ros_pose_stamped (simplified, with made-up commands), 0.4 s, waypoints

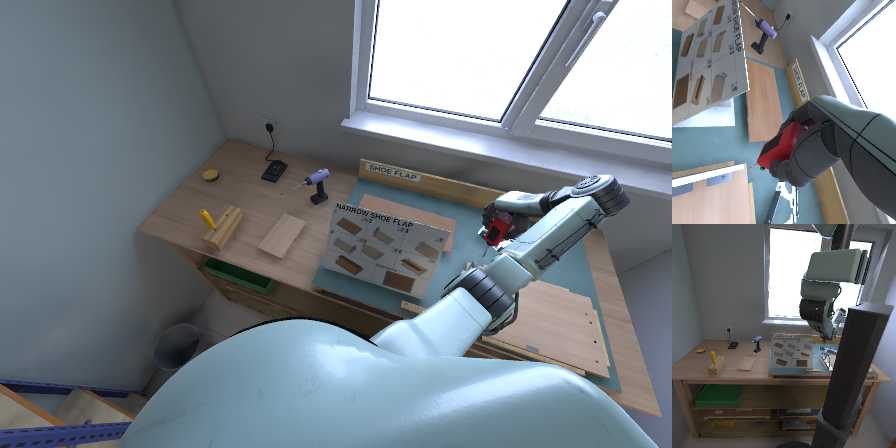R 273 -671 312, -10 -11 -99, 99 6 -10, 35, tips 20 28 148, 31 82 150, 8 83 150, -14 52 67. Base. Head -26 54. Camera 96 -33 935, 53 -26 -80, -44 -90 0
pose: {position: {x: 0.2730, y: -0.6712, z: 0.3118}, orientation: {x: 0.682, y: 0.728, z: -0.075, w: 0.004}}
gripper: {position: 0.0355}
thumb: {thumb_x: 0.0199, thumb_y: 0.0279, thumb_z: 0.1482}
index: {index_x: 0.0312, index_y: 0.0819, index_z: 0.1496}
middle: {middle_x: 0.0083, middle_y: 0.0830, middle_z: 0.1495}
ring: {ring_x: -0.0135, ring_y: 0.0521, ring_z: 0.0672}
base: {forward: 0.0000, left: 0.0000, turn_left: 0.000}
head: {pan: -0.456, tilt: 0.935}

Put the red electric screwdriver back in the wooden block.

pose: {position: {x: 0.4188, y: -0.6106, z: 0.2879}, orientation: {x: 0.654, y: 0.757, z: -0.019, w: -0.004}}
gripper: {position: 0.0204}
thumb: {thumb_x: 0.0219, thumb_y: 0.0648, thumb_z: 0.1354}
index: {index_x: 0.0287, index_y: 0.0630, index_z: 0.1438}
middle: {middle_x: 0.0064, middle_y: 0.0658, middle_z: 0.1430}
ring: {ring_x: -0.0135, ring_y: 0.0520, ring_z: 0.0672}
